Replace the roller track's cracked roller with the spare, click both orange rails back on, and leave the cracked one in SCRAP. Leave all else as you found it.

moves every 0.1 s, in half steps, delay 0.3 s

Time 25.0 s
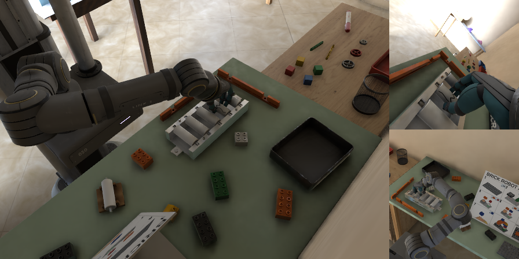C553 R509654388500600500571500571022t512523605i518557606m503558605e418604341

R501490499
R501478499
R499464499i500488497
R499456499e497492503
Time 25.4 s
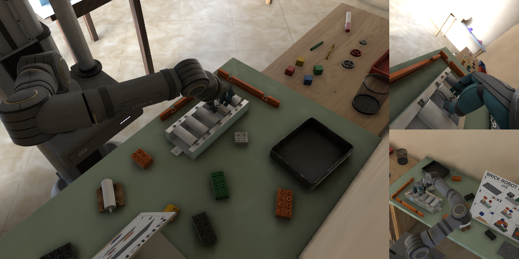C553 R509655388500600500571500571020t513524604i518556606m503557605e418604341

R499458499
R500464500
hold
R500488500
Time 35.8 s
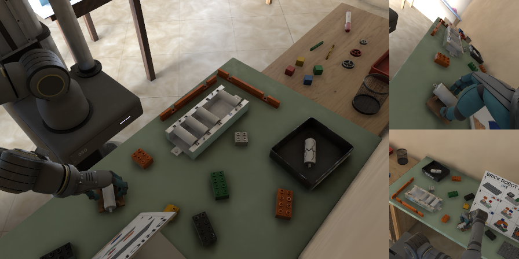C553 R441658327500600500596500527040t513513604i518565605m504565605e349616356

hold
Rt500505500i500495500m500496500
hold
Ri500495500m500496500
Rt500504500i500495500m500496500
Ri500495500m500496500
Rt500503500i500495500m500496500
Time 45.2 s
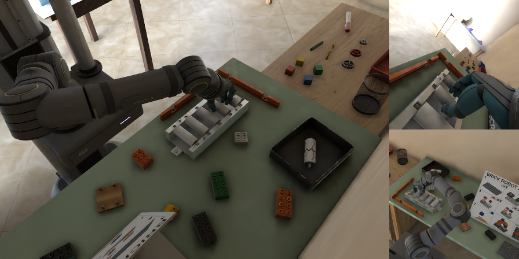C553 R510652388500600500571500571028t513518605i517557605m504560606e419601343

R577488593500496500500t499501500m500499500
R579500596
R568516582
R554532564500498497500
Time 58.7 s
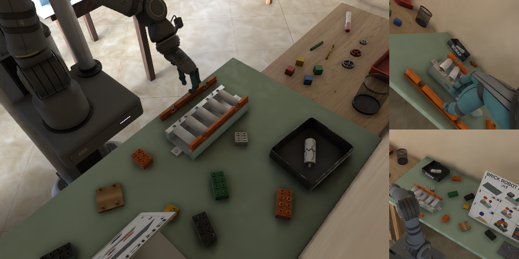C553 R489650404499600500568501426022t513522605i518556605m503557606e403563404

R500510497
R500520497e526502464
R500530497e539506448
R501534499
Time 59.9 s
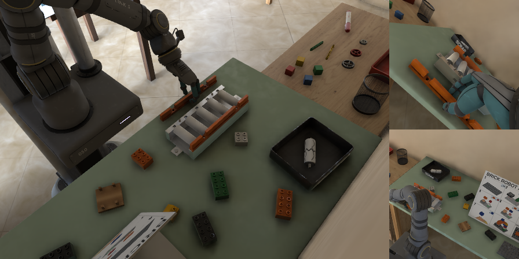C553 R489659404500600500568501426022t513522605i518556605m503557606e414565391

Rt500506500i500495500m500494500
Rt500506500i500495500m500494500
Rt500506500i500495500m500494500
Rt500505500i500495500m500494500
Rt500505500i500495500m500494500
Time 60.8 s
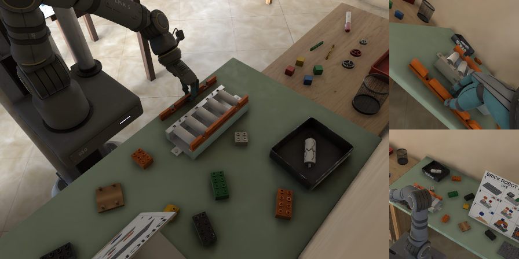C553 R489659404500600500568501426005t513530605i518548606m503547607e414565391

R500496497t501514495i499493497
R500482497t501512496m500495498
R500466497
R499456499
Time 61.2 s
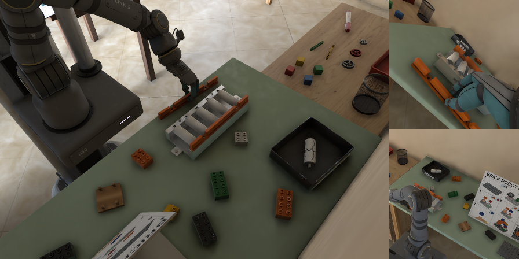C553 R489659404500600500568501426004t513531605i517547605m503547606e414565391

R499456499
R499468499
hold
R501494499
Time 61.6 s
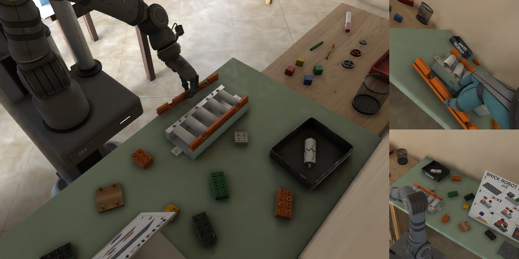C553 R489653404500600500568501426003t513531605i517547605m503547606e407563398

hold
hold
hold
R500486497
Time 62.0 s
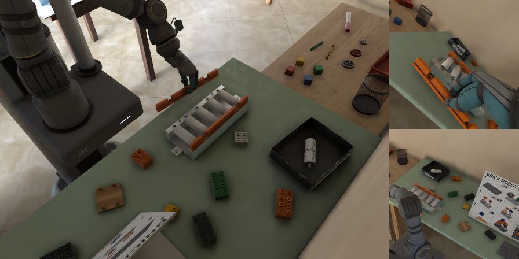C553 R489651404500600500568501426003t513531605i517547605m503547606e405563402

R500472494
R504456482499498499500t500512496
R510448468499494499500
R519456445497490497500
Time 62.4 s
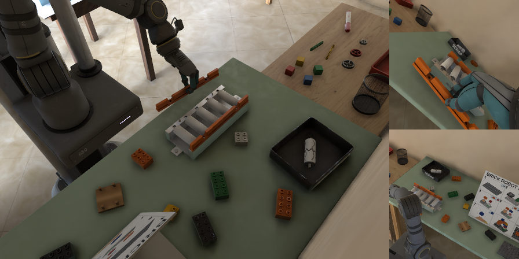C553 R489649404499600500568501426003t513531605i517547605m503547606e403563404

R522474428496488499500
R524496427494488497500
R519514439
R512524461
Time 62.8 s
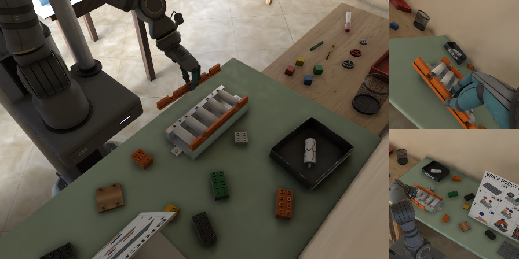C553 R491642398500600499570499429003t513531605i517547605m503547606e399563410

R506528480499498499500
R502520493
R500512497
hold
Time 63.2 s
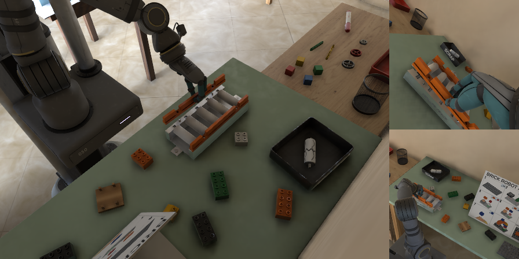C553 R494645389501600497574497432003t513531605i517548605m503547606e403563404

R500500497t499511496m501495497
hold
hold
R499502499500494500500
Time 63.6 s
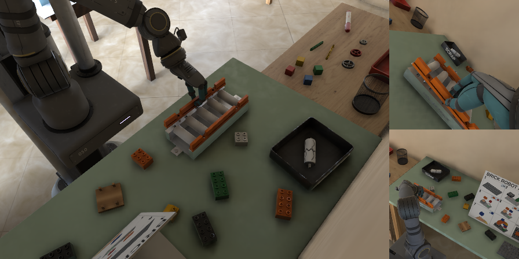C553 R494647388502600497574496433003t513531605i517547605m503547606e403563403

R499504499500490500500
R499508499
R499510499
R499512499501498499500
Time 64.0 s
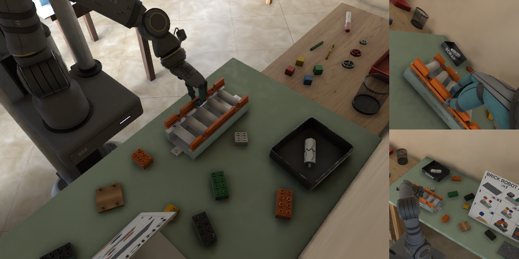C553 R494647388502600497575496434003t512531605i517547605m503547606e403563404

R500514500
hold
hold
R500504497
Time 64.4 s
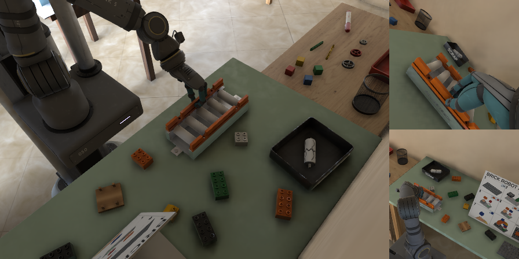C553 R494649388502600497577496436003t512531605i517547605m503547606e403563403

hold
hold
R500496497
R500490497499500501500
R503488497499502504500
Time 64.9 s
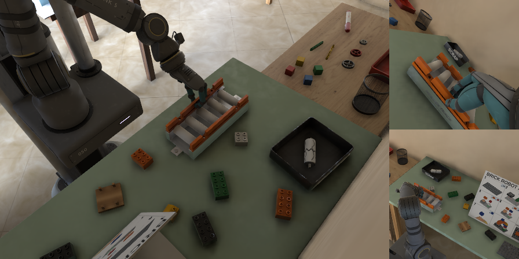C553 R494649388503600497577496436003t512531604i517547605m503546605e404563402

R503488497497504508500
hold
hold
hold
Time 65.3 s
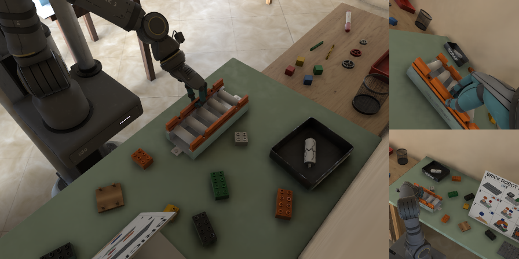C553 R494648388501600496577497436003t512531604i517547605m503547605e404563402

hold
R499500499503502497500
R499500499506506494500
R499504499506506492500
R499506499
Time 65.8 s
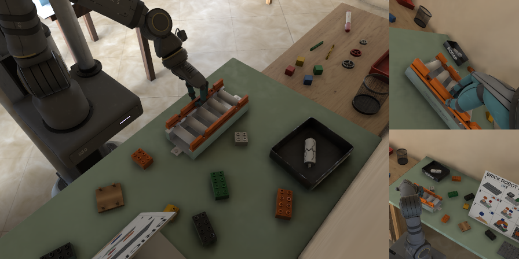C553 R494647388499600496576498435003t512531604i517547605m503547605e405563401

R499512499
R499514499t500512496m500496498
hold
hold
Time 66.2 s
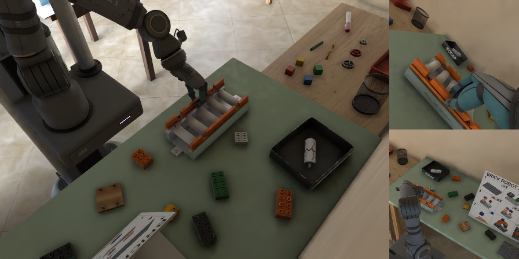C553 R494648388502600498574497433003t512531604i517547605m503547605e404563402

hold
hold
hold
R500506497t501515494i500490496m501494498
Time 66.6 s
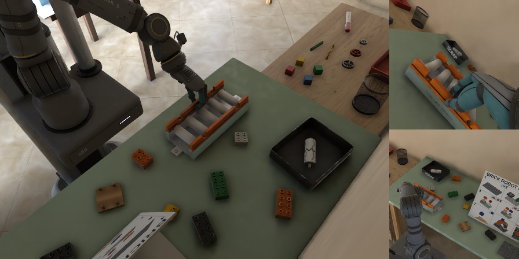C553 R494650388502600498574497433003t512531604i517547605m503547605e405563401

R500510497t503527488i499483492m501490496
R500516497t505537478i499476486m501486493
R501520499i497477487
R500524500t505537477
R500526500t506537477m499487493
hold
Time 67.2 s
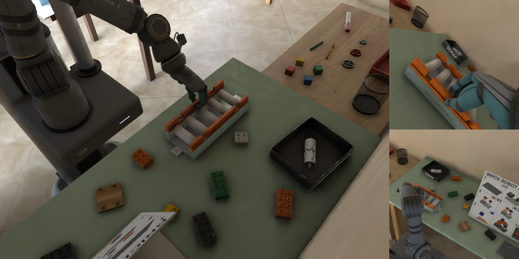C553 R494650388503600498574496433001t512531604i518545604m505545605e406563399

hold
hold
hold
R499516499
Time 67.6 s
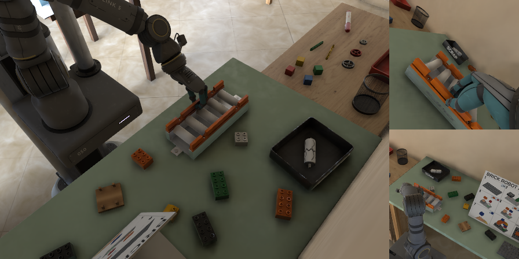C553 R494651388503600498574496433001t512531604i518545604m504545604e407563398

R499510499
R499504499
R499498499
R499494499
R499492499
R500492500
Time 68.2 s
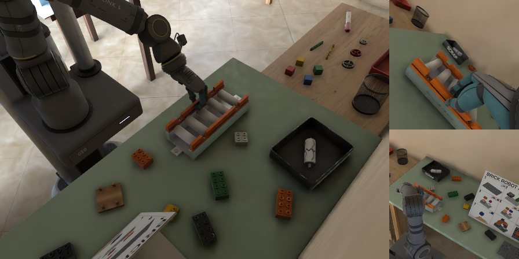C553 R494651388503600498574497433001t512531604i518545604m503545604e406563399

hold
hold
hold
Rt502520491i499488494m500492496
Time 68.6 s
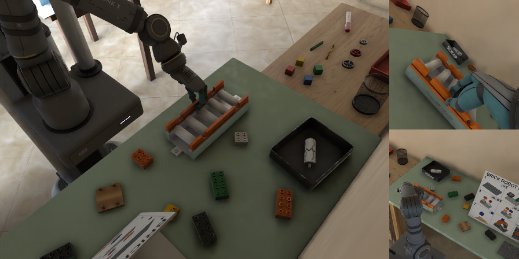C553 R494650388502600498574497433002t512532604i518546605m503546605e405563401

Rt501500500i500499500m500499500
Rt500499500i500501500m500501500
Rt500499500i500501500m501502500
Rt500499499i500502499m500502499
Rt500498499i500502499m500502499
Rt500492500i500509500m500508500
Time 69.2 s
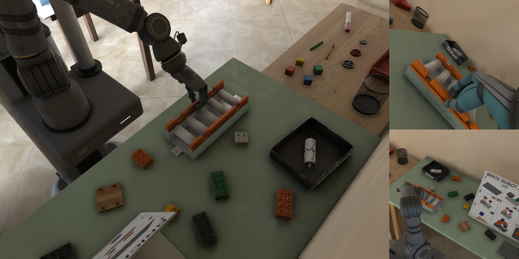C553 R494650388503600498574497433006t512529605i518548605m503548606e405563401

Rt500492500i500510500m500509500
Ri500506500
Ri500502500
hold
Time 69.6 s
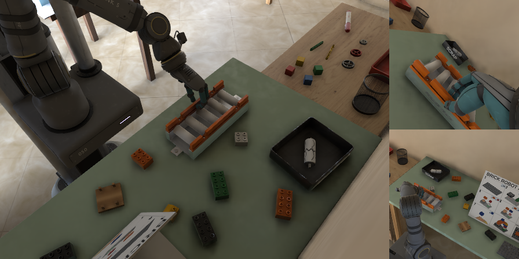C553 R494649388502600498574497433016t512525604i518554605m503553605e405563401

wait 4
R500494497
R500478497
R499456499
R494428503
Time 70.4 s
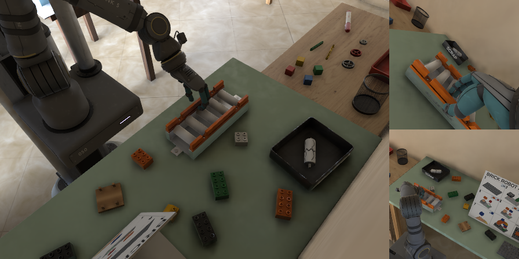C553 R494649388502600498574497433025t512521604i518558605m503558605e405563401

R481410515501502501500
R460408539e426512558
R440418559503504503500e413518554
R430436568503504503500
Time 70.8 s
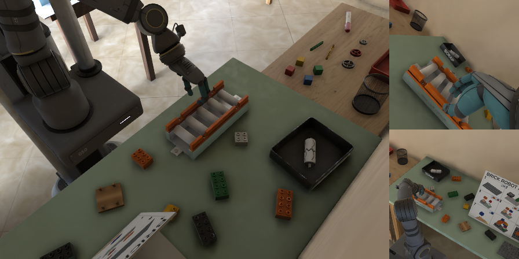C553 R494642389502600498574497433025t512521604i518558605m503558605e401563407

R433450563504506504500
R446466550
R461478532501504504500e463510505
R480488517
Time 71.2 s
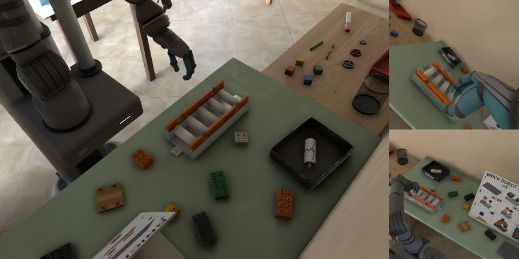C553 R484628398502600499572498431025t512521604i518558605m503558605e388565416

hold
hold
R500500497
hold
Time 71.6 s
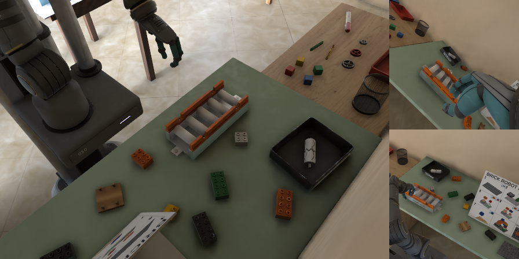C553 R478624404500600500571500430025t512521604i518558605m503558605e380568419

hold
hold
hold
hold
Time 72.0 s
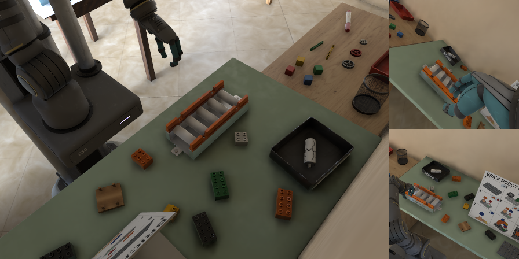C553 R478624404500600500571500430025t512521604i518558605m503558605e380568419

hold
hold
hold
hold
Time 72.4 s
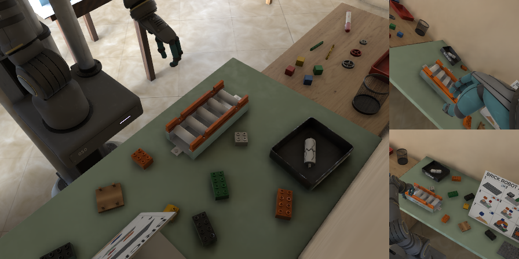C553 R478624404500600500571500430025t512521604i518558605m503558605e380568419

done
